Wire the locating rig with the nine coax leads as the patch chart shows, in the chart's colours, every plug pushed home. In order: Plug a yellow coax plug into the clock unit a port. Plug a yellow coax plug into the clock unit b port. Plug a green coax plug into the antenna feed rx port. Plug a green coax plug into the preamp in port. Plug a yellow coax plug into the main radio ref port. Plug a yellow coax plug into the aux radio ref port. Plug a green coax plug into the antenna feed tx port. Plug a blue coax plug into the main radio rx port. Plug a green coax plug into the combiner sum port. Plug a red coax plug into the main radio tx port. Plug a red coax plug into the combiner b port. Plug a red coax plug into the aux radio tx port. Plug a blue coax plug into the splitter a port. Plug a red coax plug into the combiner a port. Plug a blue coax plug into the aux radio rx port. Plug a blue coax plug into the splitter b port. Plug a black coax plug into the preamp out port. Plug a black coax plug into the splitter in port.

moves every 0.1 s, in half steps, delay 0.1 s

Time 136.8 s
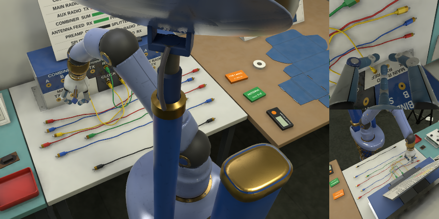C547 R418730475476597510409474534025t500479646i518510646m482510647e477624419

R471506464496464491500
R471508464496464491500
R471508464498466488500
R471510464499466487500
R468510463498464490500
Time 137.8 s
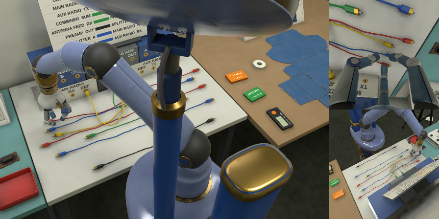C547 R403736456495600499404495472025t500479646i518510646m482510647e465635418

R493512492501488497500
R497506497499494498500
hold
hold
hold
hold
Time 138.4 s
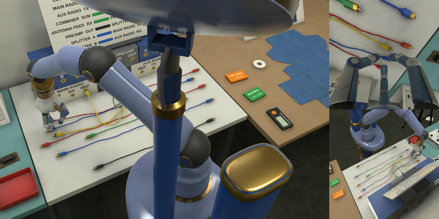C547 R402738455497600498406497466025t500479646i518510646m482510647e463636418

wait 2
R510518492
R518536485
R518540485503500501500
R515536488
R509526495
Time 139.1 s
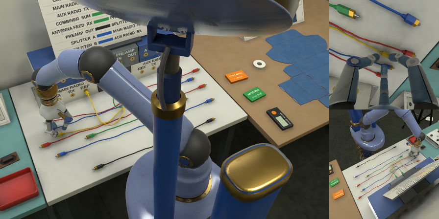C547 R406746452497600499406497466025t500479646i518510646m482510647e463637417

R504520499
R500512500
R500506500e494506496
R500504500
hold
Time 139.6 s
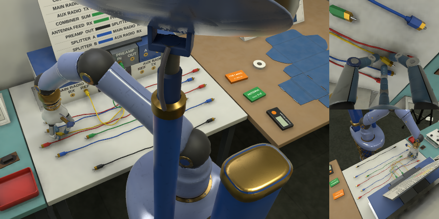C547 R406749452497600499406497466025t500480646i518510646m482510647e462638417

hold
Rm501500500
Rt500504500i496498500m504498500
R503502501
Rt500504500i496498500m504497500
R503504501t500499500i496497500m505497500
Ri496497500
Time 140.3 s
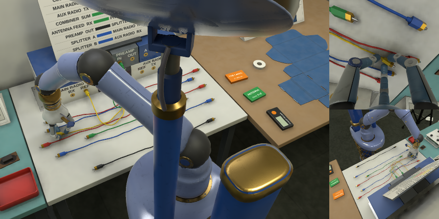C547 R407749453497600500406497466018t500482647i514509647m486508647e462638417

Rt500501500i499499500m502499499
Rt500506498i493496496m508496495
hold
R500504500497500503500t500506498
R500502500497500508500
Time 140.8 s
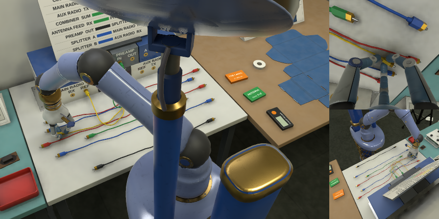C547 R407749453496600499406496466013t500483646i512506646m488506646e462638417

R500500500495500510500
R500500500495500510500
R502502499495502510500m505498498
R503500501496500512500
R502500499496500512500
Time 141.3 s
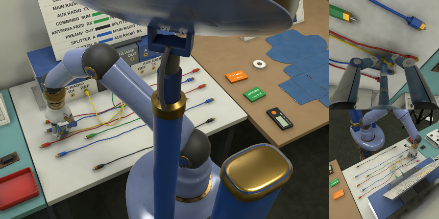C547 R407749453488599496407487467010t500485645i511506645m490505645e467635421

R500498500497500510500t500504498i494498497m506497497
R500498500497500508500t500505498i493497497m507497497
R500498500498500505500t500505498i492496496m508496496
Rt500504498i491496495m509496495
R502496499499500503500t500504499i490496495m511496495
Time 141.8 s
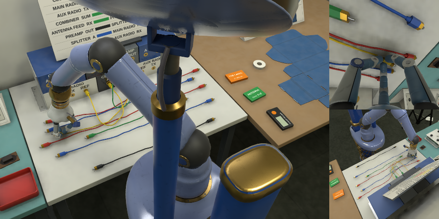C547 R407749453481598494408480467007t500489644i511505645m490504645e469633423

R503490501t500504499i489496494m512496494
R503484501t500505498i487495493m513495493
R512478491t500505497m514495492
R525476482t500506497i485494492m514494492
R545476472
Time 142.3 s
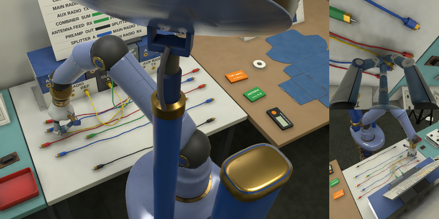C547 R408745452480598493408479467005t500490644i511504645m490503645e471631422

R558480462
R563482458
R565484458499502498500
R569488467499508498500
R572490474499514498500t500506496
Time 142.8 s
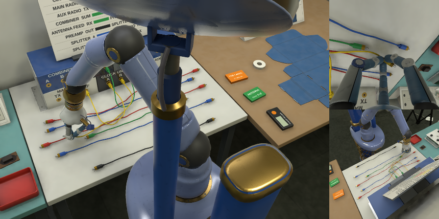C547 R423740442480598494408479467005t500490644i511503645m490503645e482620417

R576494479499518498500
R576496481499522498500
R577496483497522499500
R578494485497522499500
R577496494499524498500t500506497
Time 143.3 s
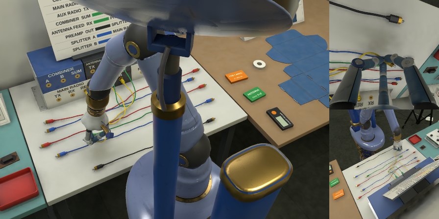C547 R443739437479598497404479484005t500490644i510503645m490503645e495612411

R576498503499526498500
R575500512499528498500
R576500518499530498500
R563500518499526498500
R534500510499514498500
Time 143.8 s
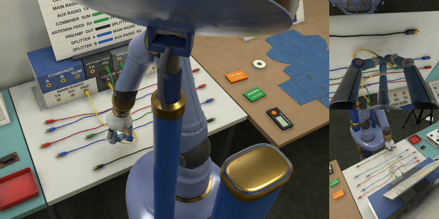C547 R466738439479598502403479511005t500490644i510503645m490503645e508607407

hold
hold
R520494535501512497500
R540488570501522497500
R547486583499526498500
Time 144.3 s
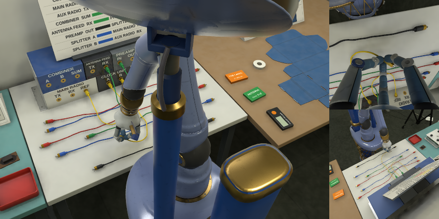C547 R470738443480598504404480518005t500490644i510503645m490503645e509607408

R543486584499526498500
R540486585501526497500e490506523
R537486589501524497500e484508525
R532486588501524497500
R530486589501526497500
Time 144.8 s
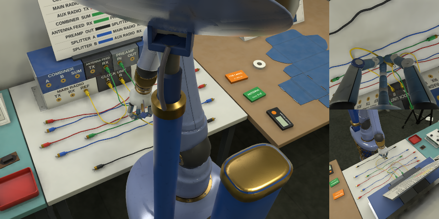C547 R482733468483598508411481542005t500490644i510503645m490503645e508609416

R527486591501526497500
R521486593501526497500
R515488595501526497500
R513490594501526497500i486495492
R507492594501524497500
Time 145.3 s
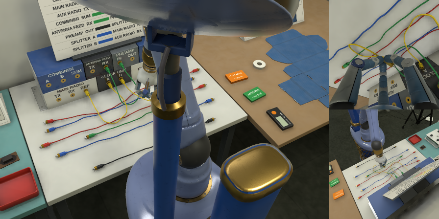C547 R488730491487599510422483561005t500490644i510503645m490502645e503614425

R499496592502524499500
R492512589502526499500
R486532580502526499500
R485548566500524500500
R485554551500520500500
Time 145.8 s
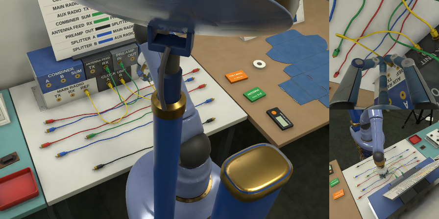C547 R486733517492599512441485579004t500490644i510503645m490502645e494629443

R486546536502516499500
R488534524502512499500e478534519
R491524516503508501500
R492518512503506501500
R496510506
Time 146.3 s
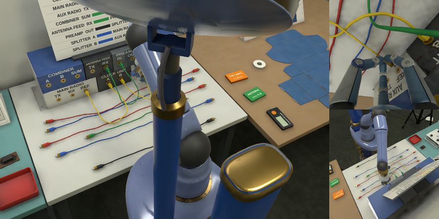C547 R484743525493599512450486586005t500490644i510503645m490502645e490637449

hold
hold
hold
hold
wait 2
R505500513498496501500
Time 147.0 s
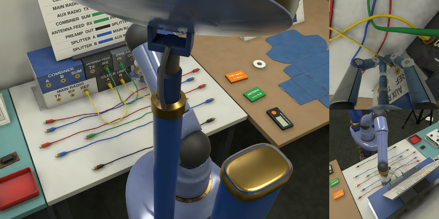C547 R483744526493599513451485586005t500490644i510503645m490502645e489638450

R511502524498492501500
R509504522
R504502516500496500500
R498500511
R499500509
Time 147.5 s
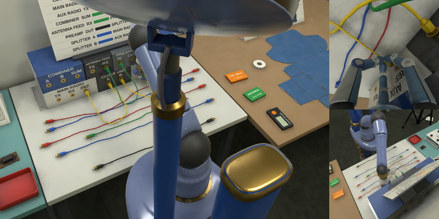C547 R484745530493599512447486584005t500490644i510503645m490502645e491641453

R498498507
R498496505
R497494503503500501500
R497492503
R498492505503500503500
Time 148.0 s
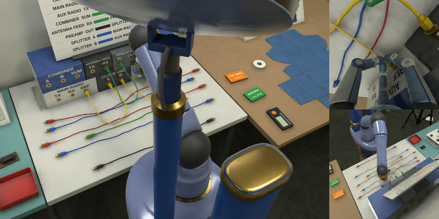C547 R484744532492599513448485584005t500490644i510502645m490502645e491642454

R498492505505500502500
hold
R497494503
hold
hold
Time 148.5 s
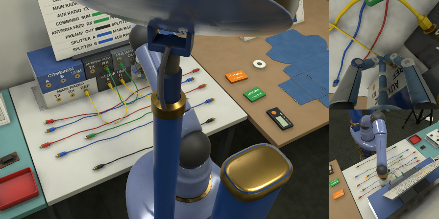C547 R484744532492599514448484584005t500489644i511502645m490501645e492641453

R496492506505502502500t500506497i487497492m514497492
R495490508508504505500i487497493m513497493
R494488511511504506500t500505497i488498493m512498493
R494488511511504506500i488498494
R492488512511504506500t500509496
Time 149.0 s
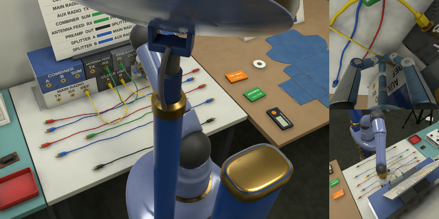C547 R484743533489598519450479584008t500485646i511500645m491500644e492640453

R493492509511502506500m510500496
R495490508511500506500
R497490508514500508500
R495488508514500508500t500514494i492500497
R495488508514500508500
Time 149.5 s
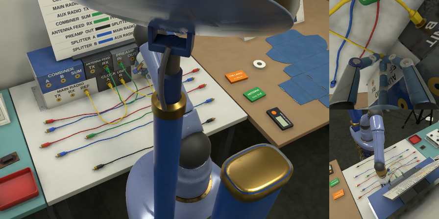C547 R483740533484595528453468582005t500480648i507500643m496500642e496635450

R493488509514500508500
R493488509514500508500
R492490512511500506500
R492492514511500506500
R491494514510502505500
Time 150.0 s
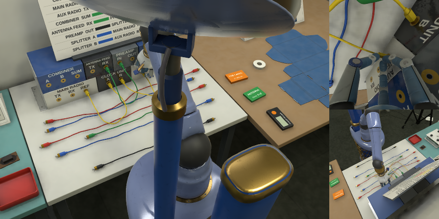C547 R483738534480591536454459579005t500480648i507500643m495500642e500631449

R491494514508500505500t500511496i498503500m500502501
R491496516506500504500
R491498516506500504500
Ri498501499
hold
